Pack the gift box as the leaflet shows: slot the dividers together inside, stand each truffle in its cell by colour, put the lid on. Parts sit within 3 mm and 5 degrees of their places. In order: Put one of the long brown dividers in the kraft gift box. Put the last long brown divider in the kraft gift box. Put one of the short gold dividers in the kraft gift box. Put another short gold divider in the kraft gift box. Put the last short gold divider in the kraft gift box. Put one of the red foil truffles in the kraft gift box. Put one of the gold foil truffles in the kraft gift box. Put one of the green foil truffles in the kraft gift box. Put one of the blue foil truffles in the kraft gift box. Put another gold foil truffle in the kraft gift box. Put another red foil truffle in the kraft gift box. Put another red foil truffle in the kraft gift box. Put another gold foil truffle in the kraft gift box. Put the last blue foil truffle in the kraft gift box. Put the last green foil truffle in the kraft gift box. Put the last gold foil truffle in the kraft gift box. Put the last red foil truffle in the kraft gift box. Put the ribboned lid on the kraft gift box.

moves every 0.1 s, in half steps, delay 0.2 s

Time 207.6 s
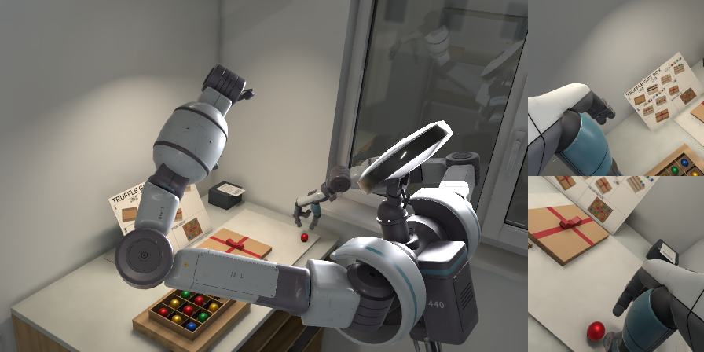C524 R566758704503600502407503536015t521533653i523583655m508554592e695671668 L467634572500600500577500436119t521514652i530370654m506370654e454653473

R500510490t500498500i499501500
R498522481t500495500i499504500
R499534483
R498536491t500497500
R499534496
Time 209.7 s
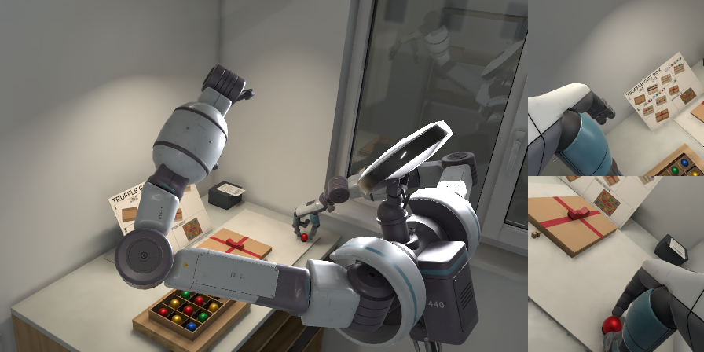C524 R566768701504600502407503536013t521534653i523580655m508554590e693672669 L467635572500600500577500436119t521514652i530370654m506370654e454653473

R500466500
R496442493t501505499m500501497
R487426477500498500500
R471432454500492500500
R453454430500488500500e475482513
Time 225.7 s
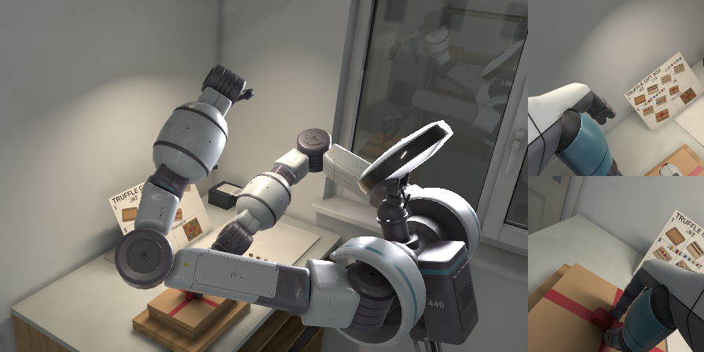C524 R468750577497600500415497553006t522539653i524575655m509556579e558655649 L467635572500600500577500436119t521514652i530370654m506370654e454653473

R501512502
R501512502
R500512500
R500512500
R502512499
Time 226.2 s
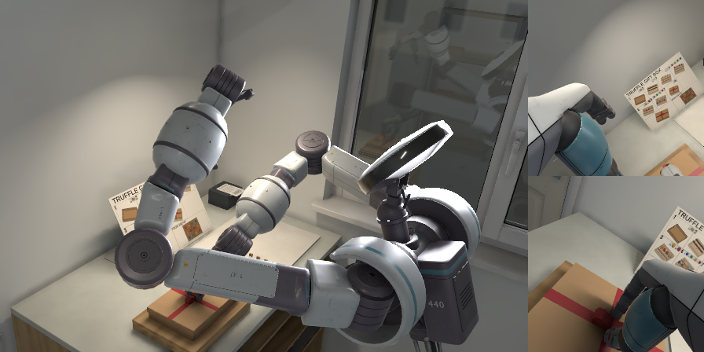C524 R468753577497600500416497553006t522539653i524575655m509556579e557657648 L467635572500600500577500436119t521514652i530370654m506370654e454653473

hold
R499502498
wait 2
R500502500t501507499
Rt500503499i500497499
Rt500499500i500501500
hold
Rt500499500i500501500
Rt500499500i500501500
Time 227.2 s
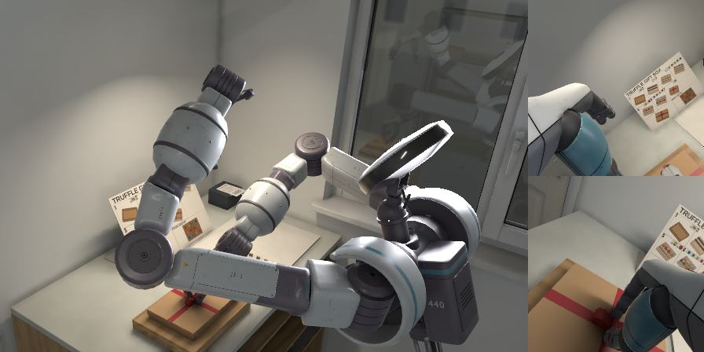C524 R468755576497600500416497553007t521538653i524576655m509556579e556658648 L467635572500600500577500436119t521514652i530370654m506370654e454653473

Rt500497500i499502500
Rt500493500i499507499m500499502
Rt500490500i498511499m500501505
Rt500490500i499509499m500500506
Rt500491500i500503500m500499504
Ri500499500m500497506
Ri500498500m500498505
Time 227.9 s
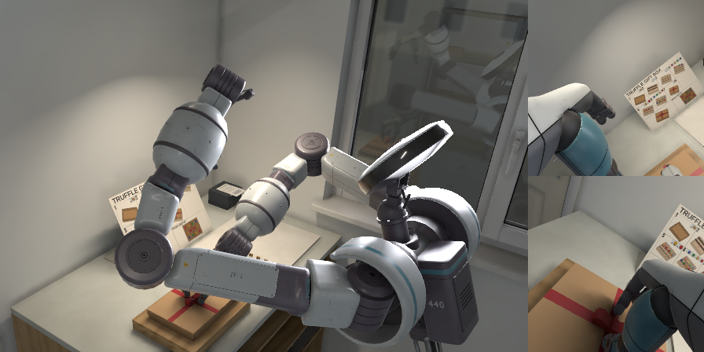C524 R468755577497600500416497553022t521529653i522587654m509556584e556658648 L467635572500600500577500436119t521514652i530370654m506370654e454653473

Rm500499505
Rt500499501
Rt500500501m500501503
hold
Rt500501500
Rt500501500
Rt500502500
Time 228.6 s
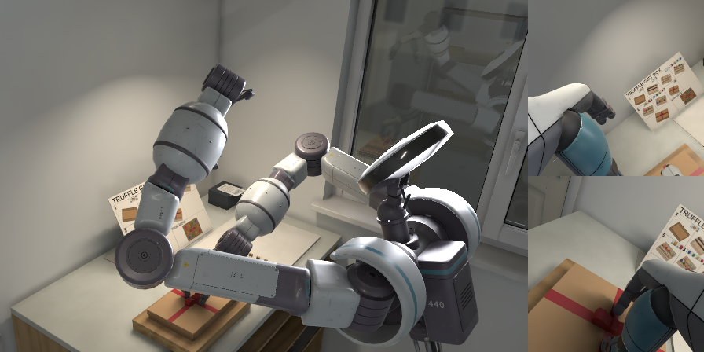C524 R468755576497600500415497553022t521527653i523585655m509554592e557658648 L467634572500600500577500436119t521514652i530370654m506370654e454653473

hold
Rt500502500
Rt500503500
hold
Rt500503500
Rt500503500
hold
R498488501t500503500
R498468501
R500442500t500501499
R506426498
R515414496
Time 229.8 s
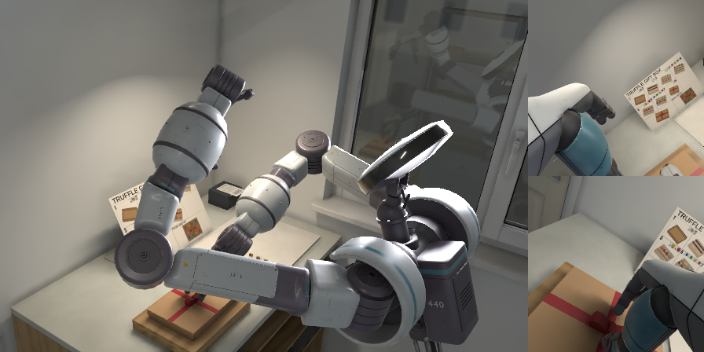C524 R468750577497600500415497553018t521532654i523585655m509554592e557657648 L467635572500600500577500436119t521514652i530370654m506370654e454653473

R524416491e521442504
R534422485e521440501
R543430483e521450501
R539442484
R534464488
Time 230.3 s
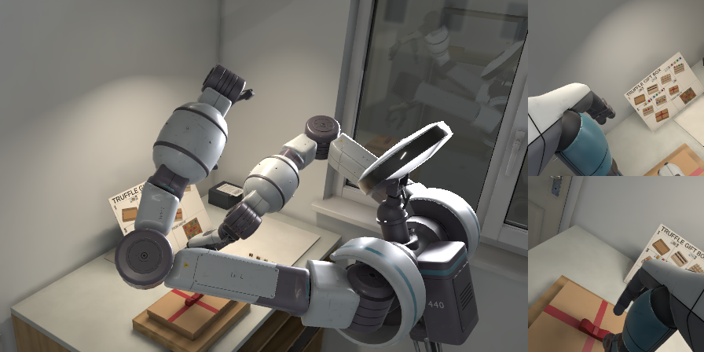C524 R474730574496600500416497553018t522532653i523585654m509554592e562643650 L467634572500600500577500436119t521514652i530370654m506370654e454653473

R518480493
R506492498
hold
hold
hold
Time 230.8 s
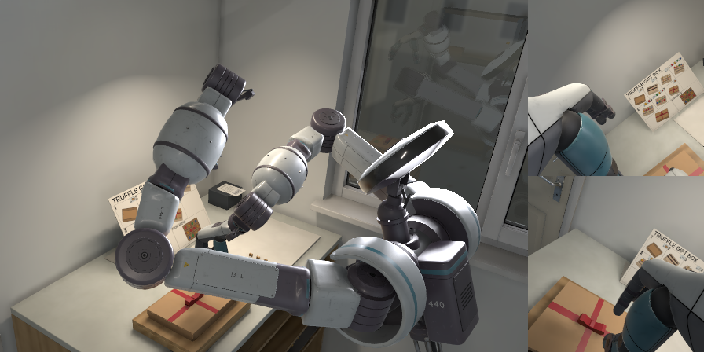C524 R480722572496600500416497553018t522532653i523585654m509554592e565637650 L467635572500600500577500436119t521514652i530370654m506370654e454653473

hold
hold
hold
hold
hold
hold
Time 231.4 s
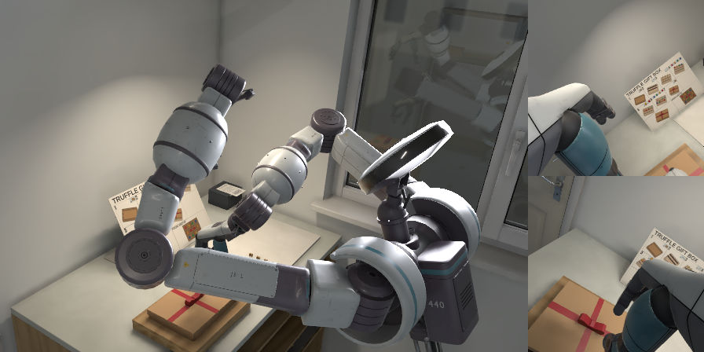C524 R480722572497600500416497553018t522532653i523585654m509554592e565637650 L467634572500600500577500436119t521514652i530370654m506370654e454653473

hold
hold
hold
hold
hold
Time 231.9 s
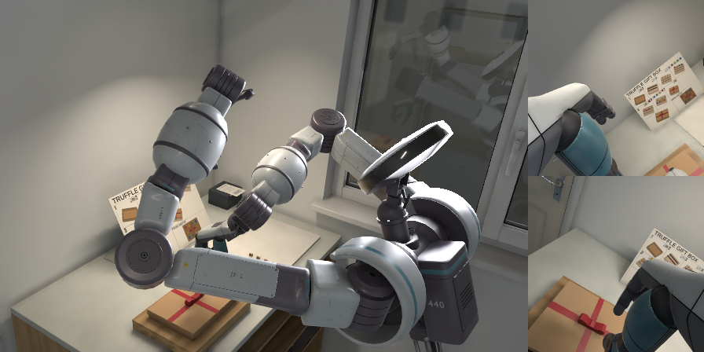C524 R480722572497600500416497553018t522532653i523585654m509554592e565637650 L467634572500600500577500436119t521514652i530370654m506370654e454653473

done
